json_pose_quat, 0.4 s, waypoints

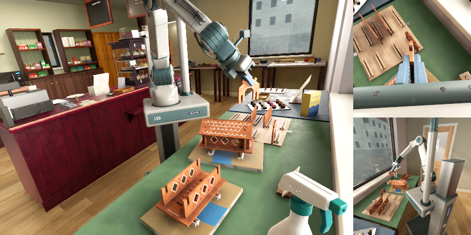R 471 270 289, -19 67 -72, 96 27 -1, 5. Base. Camera 1108 -105 431, -93 14 -34, 18 98 -10
{"arm": {"position": [0.471, 0.270, 0.289], "rotation": [0.300, -0.564, -0.737, -0.223], "gripper": 0.005}, "base": [0.000, 0.000, 0.000]}

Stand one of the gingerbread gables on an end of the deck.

{"arm": {"position": [0.563, 0.153, 0.308], "rotation": [0.247, -0.700, -0.609, -0.280], "gripper": 0.006}}
